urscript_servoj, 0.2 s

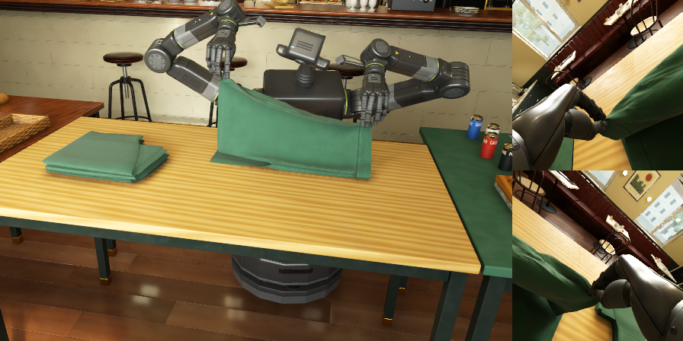R joints 30 117 67 123 110 -102 65, 370 -280 1031, 23 -5 -97, 95 -22 24, 0, tips 12 44 124, 21 46 124, 1 53 128, -12 47 121, -28 49 109. L joints 151 48 -80 123 83 -84 65, 516 123 935, 24 -5 -97, -94 23 -24, 0, tips 17 -37 125, 22 -53 126, 8 -50 127, -12 -47 122, -28 -49 109. Torso joints 39. Base. Camera 1725 -260 1339, -91 5 -42, 5 100 2
servoj([0.5217, 2.0483, 1.1702, 2.1486, 1.9151, -1.7795, 1.1341]) # right
rq_move(255) # right
set_thumb([0.012, 0.044, 0.124]) # right
set_index([0.021, 0.046, 0.124]) # right
set_middle([0.001, 0.053, 0.128]) # right
set_ring([-0.012, 0.047, 0.121]) # right
set_little([-0.028, 0.049, 0.109]) # right
servoj([2.6315, 0.8457, -1.4040, 2.1537, 1.4542, -1.4684, 1.1341]) # left
rq_move(255) # left
set_thumb([0.017, -0.037, 0.125]) # left
set_index([0.022, -0.053, 0.126]) # left
set_middle([0.008, -0.050, 0.127]) # left
set_ring([-0.012, -0.047, 0.122]) # left
set_little([-0.028, -0.049, 0.109]) # left
set_torso([0.039])
set_base([0.000, 0.000, 0.0000])

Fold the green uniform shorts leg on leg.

servoj([0.4964, 2.0465, 1.1766, 2.1438, 1.8975, -1.7742, 1.1301]) # right
set_thumb([0.019, 0.072, 0.109]) # right
set_index([0.019, 0.031, 0.117]) # right
set_middle([0.005, 0.039, 0.120]) # right
set_ring([-0.012, 0.047, 0.122]) # right
set_little([-0.028, 0.050, 0.109]) # right
servoj([2.6228, 0.8397, -1.4089, 2.1419, 1.4432, -1.4623, 1.1285]) # left
set_thumb([0.019, -0.071, 0.109]) # left
set_index([0.019, -0.032, 0.117]) # left
set_middle([0.005, -0.040, 0.121]) # left
set_base([-0.005, 0.001, -0.0015])
